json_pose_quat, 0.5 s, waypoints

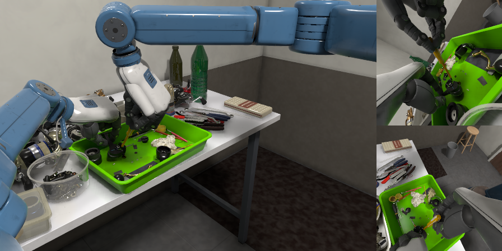R 829 -179 146, 51 12 -85, -68 -56 -48, 0, tips 21 52 176, 33 80 178, 8 65 173, -14 61 80, -31 59 72. L 961 -156 49, 36 -29 -89, 10 96 -27, 0, tips 22 -52 176, 23 -78 178, 9 -64 89, -15 -61 79, -31 -59 72. Camera 205 203 492, 66 -61 -44, -68 -74 0
{"right": {"position": [0.829, -0.179, 0.146], "rotation": [0.175, -0.858, 0.436, -0.208], "gripper": 0.000, "thumb": [0.021, 0.052, 0.176], "index": [0.033, 0.080, 0.178], "middle": [0.008, 0.065, 0.173], "ring": [-0.014, 0.061, 0.080], "little": [-0.031, 0.059, 0.072]}, "left": {"position": [0.961, -0.156, 0.049], "rotation": [0.189, 0.025, 0.971, -0.145], "gripper": 0.000, "thumb": [0.022, -0.052, 0.176], "index": [0.023, -0.078, 0.178], "middle": [0.009, -0.064, 0.089], "ring": [-0.015, -0.061, 0.079], "little": [-0.031, -0.059, 0.072]}}

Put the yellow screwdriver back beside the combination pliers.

{"right": {"thumb": [0.026, 0.074, 0.169], "index": [0.029, 0.060, 0.170], "middle": [0.008, 0.064, 0.172], "ring": [-0.015, 0.060, 0.080]}, "left": {"position": [0.961, -0.156, 0.048], "rotation": [0.189, 0.024, 0.971, -0.145], "thumb": [0.027, -0.078, 0.166], "index": [0.027, -0.055, 0.169], "ring": [-0.015, -0.062, 0.079], "little": [-0.030, -0.059, 0.073]}}
